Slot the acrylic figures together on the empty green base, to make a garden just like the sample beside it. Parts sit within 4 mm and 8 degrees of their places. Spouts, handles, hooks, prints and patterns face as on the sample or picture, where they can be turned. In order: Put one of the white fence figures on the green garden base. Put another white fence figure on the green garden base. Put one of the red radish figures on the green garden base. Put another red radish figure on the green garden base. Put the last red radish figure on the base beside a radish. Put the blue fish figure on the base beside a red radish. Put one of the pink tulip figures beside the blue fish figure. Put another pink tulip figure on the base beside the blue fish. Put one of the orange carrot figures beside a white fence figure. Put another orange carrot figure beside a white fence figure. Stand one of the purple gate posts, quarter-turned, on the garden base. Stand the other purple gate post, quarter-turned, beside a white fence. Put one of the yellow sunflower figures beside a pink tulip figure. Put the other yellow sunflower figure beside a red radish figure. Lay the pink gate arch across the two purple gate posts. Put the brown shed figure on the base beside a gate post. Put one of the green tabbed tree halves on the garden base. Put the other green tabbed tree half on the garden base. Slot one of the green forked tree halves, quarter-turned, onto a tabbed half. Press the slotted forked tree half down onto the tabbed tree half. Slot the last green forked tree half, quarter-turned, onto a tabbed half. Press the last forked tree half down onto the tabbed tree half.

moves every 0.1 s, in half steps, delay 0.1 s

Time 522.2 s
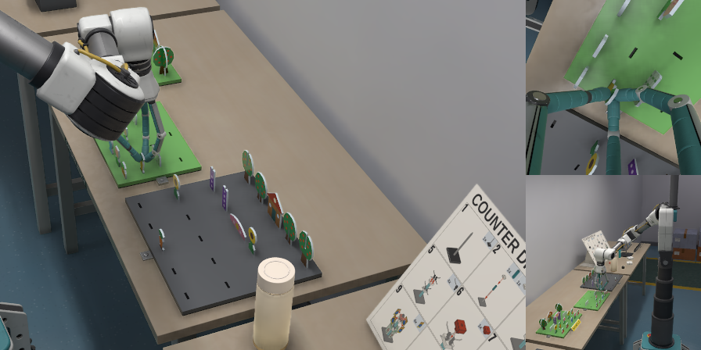C537 R454770622505600497589497545004t500490698i505505699m494504700e449680534

R503444479t500494500i507503500m493504500
R509430455t500494500i507503500
R518436423502502501500t500497501
R525450397500504503500t500501501i502501501m498501500
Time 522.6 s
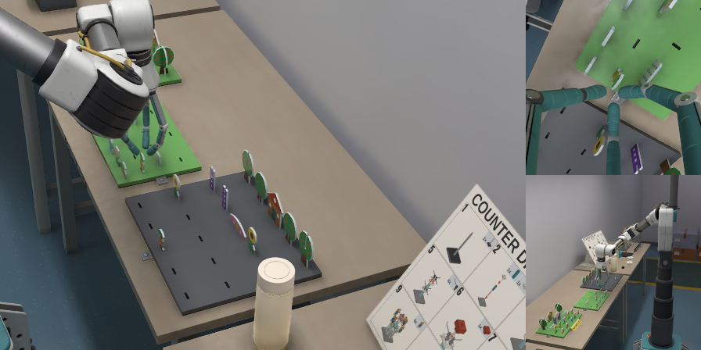C537 R455761618505600497589497545018t500483698i512508699m488508699e452676530

R529468380500504503500t500501501
R530480373502504504500e495454374
R531488371e488450376
R530494370500504503500e481448378
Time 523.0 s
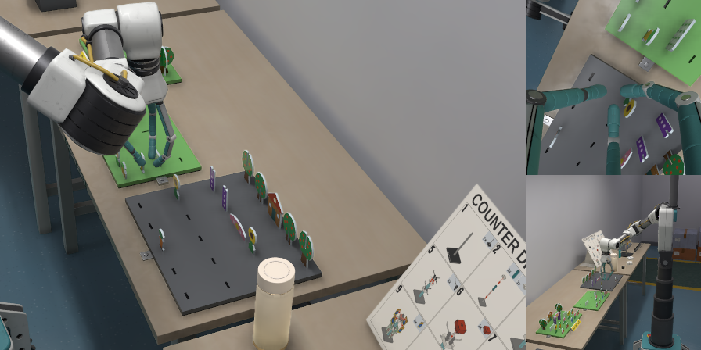C537 R460756598503600499590498543019t500484699i513508700m487508699e452670512

R530500370500504503500
R531506371500504503500
R530516376502504504500
R528528384
